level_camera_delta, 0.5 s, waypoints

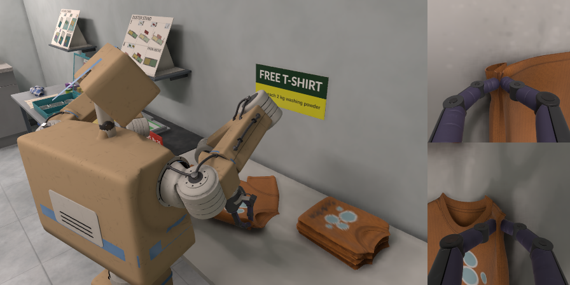R 83 730 880, 41 91 11, -53 33 -78, 0, tips 0 -9 145, 0 8 146. L -269 730 1122, 12 94 33, 53 -34 78, 0, tips 0 10 144, 0 -6 143. Base. Camera 1579, -2 44 90, 100 5 0

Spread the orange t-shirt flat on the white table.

R482516474497500502500t500511495i500483491 L482517474497501502500t500476486i500531479 B500500500
